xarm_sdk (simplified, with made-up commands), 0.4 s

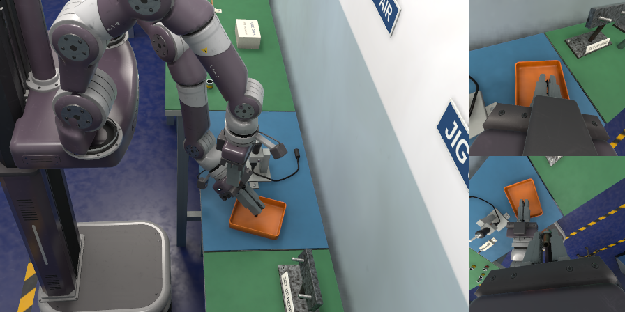R 370 -258 229, 0 0 -100, -43 -90 0, 21. L 447 -215 50, 65 -48 -58, -59 -80 0, 8. Base. Camera 216 -978 1077, 14 67 -73, 99 -11 9
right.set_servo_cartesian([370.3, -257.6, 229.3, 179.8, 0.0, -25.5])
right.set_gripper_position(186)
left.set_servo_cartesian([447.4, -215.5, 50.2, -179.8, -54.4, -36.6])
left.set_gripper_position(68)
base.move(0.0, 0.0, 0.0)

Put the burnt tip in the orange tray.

right.set_servo_cartesian([370.2, -257.7, 229.3, 179.8, 0.0, -25.6])
right.set_gripper_position(0)
left.set_servo_cartesian([447.6, -214.7, 45.3, -179.9, -54.6, -36.6])
left.set_gripper_position(0)
base.move(-0.1, 0.0, 0.0)
